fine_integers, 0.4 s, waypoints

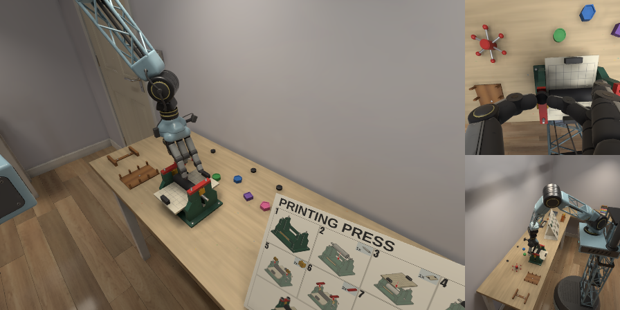R 596 76 144, 0 1 -100, -25 -97 -1, 16, tips 0 -22 158, 30 103 173, 0 17 161, -30 96 176. Base. Camera 148 -519 640, 66 50 -56, 58 -81 -3
59649,7559,14397,-31074,3940,-39,1574,0,-2177,15835,3034,10319,17330,0,1727,16051,-3034,9584,17563,0,0,0

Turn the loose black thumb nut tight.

59505,7584,14371,-27990,14240,-115,97,0,-1390,15385,3034,10707,17028,0,554,15409,-3034,9545,17581,3,0,1
